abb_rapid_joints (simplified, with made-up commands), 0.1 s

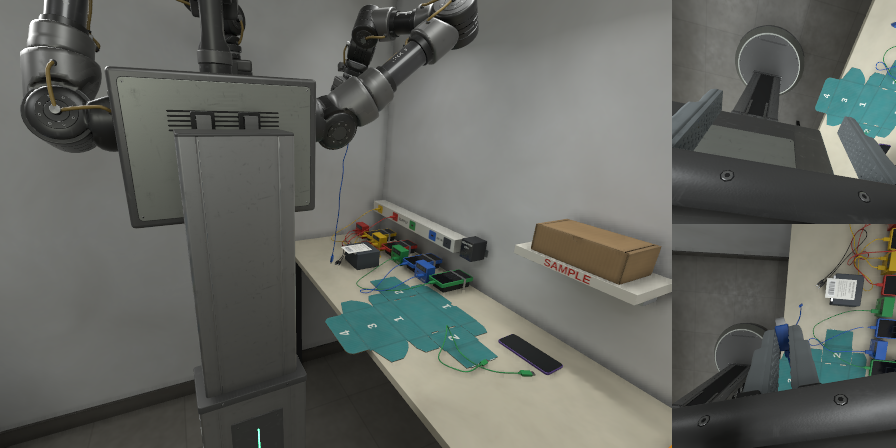R joints 23 130 7 135 -57 36 133, 340 -419 625, 37 11 -92, 28 -96 0, 11. L joints 162 -3 -103 112 -31 57 -130, 262 -58 639, 0 0 -100, 0 -100 0, 110. Torso joints 913. Base. Camera -714 98 653, 85 -41 -32, -43 -90 3
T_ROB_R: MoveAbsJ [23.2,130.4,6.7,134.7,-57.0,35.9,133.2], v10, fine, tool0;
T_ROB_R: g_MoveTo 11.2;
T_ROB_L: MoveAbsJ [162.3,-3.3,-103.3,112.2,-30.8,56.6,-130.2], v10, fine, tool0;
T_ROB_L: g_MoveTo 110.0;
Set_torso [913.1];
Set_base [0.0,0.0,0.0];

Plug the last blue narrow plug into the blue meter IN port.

T_ROB_R: MoveAbsJ [24.1,130.3,6.5,135.1,-57.2,36.1,133.3], v300, fine, tool0;
T_ROB_R: g_MoveTo 0.0;
T_ROB_L: MoveAbsJ [162.6,-3.2,-102.8,112.5,-30.7,56.6,-129.7], v300, fine, tool0;
Set_base [40.3,0.0,0.0];
